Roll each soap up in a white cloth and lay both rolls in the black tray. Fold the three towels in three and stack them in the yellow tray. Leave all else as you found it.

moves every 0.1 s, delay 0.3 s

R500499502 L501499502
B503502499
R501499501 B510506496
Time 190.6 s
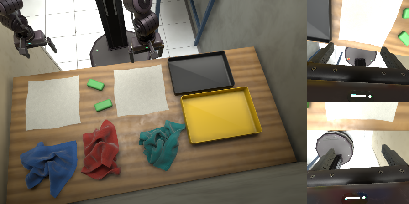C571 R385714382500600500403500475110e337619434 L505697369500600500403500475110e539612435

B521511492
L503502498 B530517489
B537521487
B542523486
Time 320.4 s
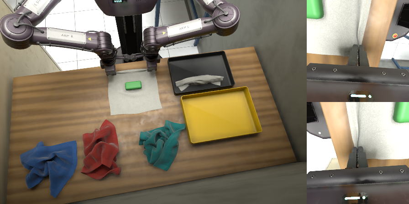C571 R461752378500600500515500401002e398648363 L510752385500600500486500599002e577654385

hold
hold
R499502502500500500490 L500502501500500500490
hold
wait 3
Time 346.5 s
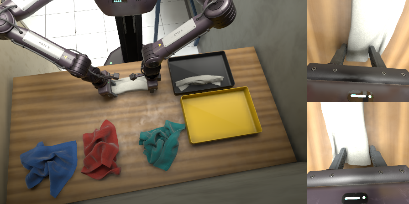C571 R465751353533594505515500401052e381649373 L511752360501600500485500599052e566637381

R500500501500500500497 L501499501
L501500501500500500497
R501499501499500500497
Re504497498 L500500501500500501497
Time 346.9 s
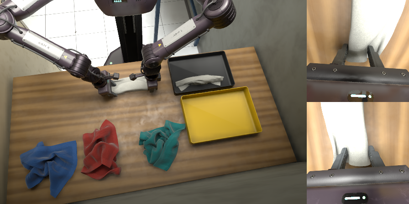C571 R465751353533594505515500401046e381649373 L511752360501600500485500599046e566637381

R500499501500500500497 L500499501
L501499501499500500497
R501500501500500500497
L500499501500500500497
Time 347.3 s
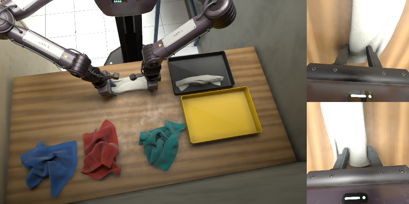C571 R465751353533594505515499401040e381648373 L511752360500600501485499599040e566637381

R500499501500500500497
L501500501500500500497
R501499501500500500497
L501500501500500500497
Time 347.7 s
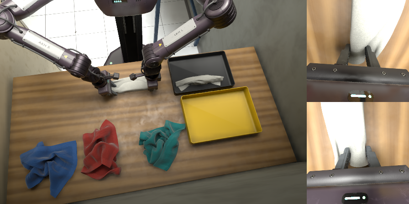C571 R465751353534594505515500401034e381648373 L511752360500600500485500599034e566637381

R500500501500500500497
R500500501 L500499501500500500497
R500499501499500500497
L500499501500500500497
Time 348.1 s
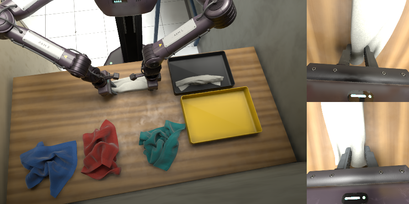C571 R465751353534594505515500401028e381648373 L511752360500600500485500599028e566637381

R501500501500500500497
R501500501 L501500501500500500497
R500499501500500500497
L501500501499500500497
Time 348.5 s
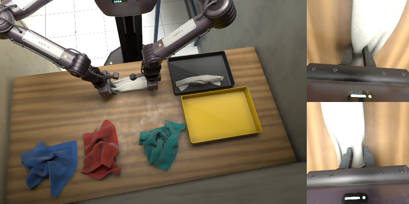C571 R465751353534594505515499401022e381648373 L511752360500600501485499599022e566637381

R501500501500500501497
L500499501500500500497
R500499500500500500497
L501500501500500500497
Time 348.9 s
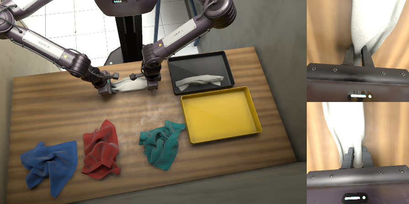C571 R465751353534594505515500401016e381648373 L511752360500600500485500599017e566637381

R500500501500500500497
L501499501500500500497
R501499501499500500497
L500500501
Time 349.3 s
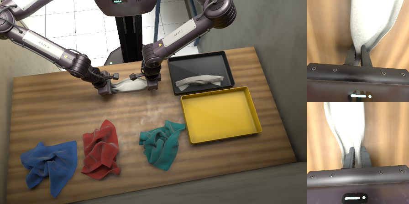C571 R465751353533594505515500401011e381648373 L511752360500600500485500599011e566637381

R500500501500501500497 L500500501
R500500501
hold
hold
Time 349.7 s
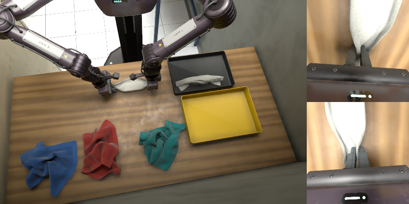C571 R465751353534594505515500401004e381648373 L511752360500600500485500599010e566637381

hold
R500499501500500500507
hold
hold
R500500501500500501507
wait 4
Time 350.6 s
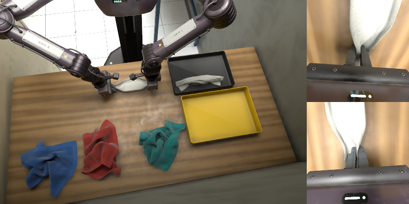C571 R465751353533594505515500401005e381648373 L511752360500600500485500599010e566637381

R501499501500500500490 L501500501500500500495
L501500501500500500495
R500500500 L501499501500500500495
hold
L500500501
hold
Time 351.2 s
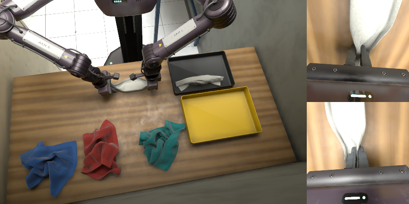C571 R465751353533594505515500401004e381648373 L511752360500600501485500599010e566637381

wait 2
R500498501 L501499501
R500497501 L501497501
R500495501 L500495501
R501492501 L500493501e497494500
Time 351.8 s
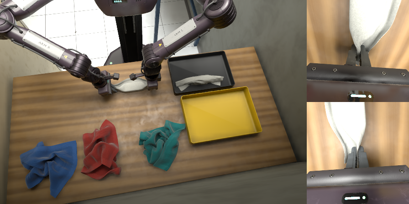C571 R465751353533594505515500401004e381648373 L511752360500600501485500599008e566637381

R501489501 L501490501
R500488502 L501488501
R501487502 L502487501
R502485502 L503485502
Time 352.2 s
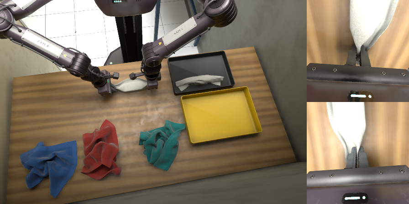C571 R465748353533594505514500401004e381646373 L511749360500600500485500599007e566635382

R503483502 L503483502
R504482502 L503482501
R503483502 L504484502
R503485501 L504486502
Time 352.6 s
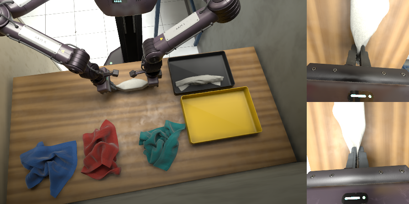C571 R465743353533594505514500401004e380645374 L511743360500600500485500599007e568632383

R502489501 L502490502
R501493501 L501493501
hold
hold
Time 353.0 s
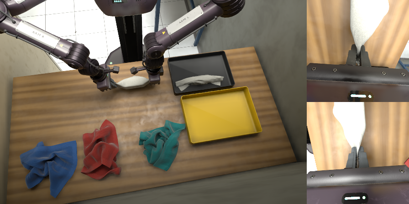C571 R467736353533594505515500401004e379642375 L513736360500600500485500599007e570628386

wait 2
R501499501 L502499501
R504498502 L504498502
R508497503 L508497504
R514495506e512495492 L515496506e510495508
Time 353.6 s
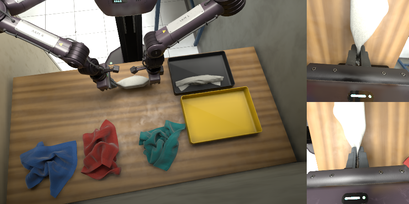C571 R467735353533594505515500401004e379642375 L513736360500600500485500599007e571628386

R521494507e516494490 L521494507e515493512
R526492508e520496488 L526492508e520494516
R529491509e522496487 L530491509e523495519
R530491509e524496487 L531491510e524496521
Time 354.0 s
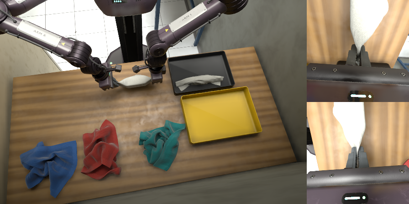C571 R470734354533594505514500401004e382641373 L516735361500600501485500599007e573626388

R530491509499499499500e525497488 L530491510e526502522
R530492510e526498489 L530492510e528509523
R530494510500500500500e528498489 L531493511e526507525
R532496511e531499489 L533495511e522504526
